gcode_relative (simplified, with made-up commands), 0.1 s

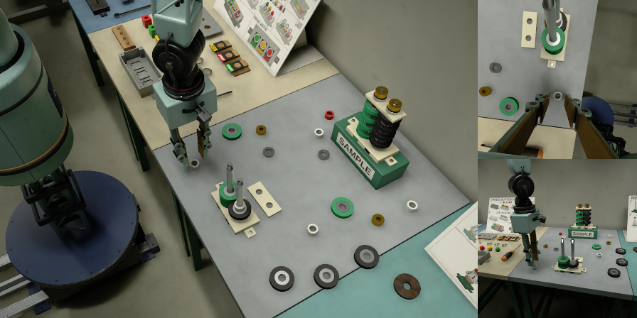R 395 -356 59, 0 0 -100, -100 0 0, 40. Camera 159 -1014 970, 29 52 -81, 87 -49 0

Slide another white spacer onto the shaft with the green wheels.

G91 G1 X-0.5 Y-0.5 Z-0.9
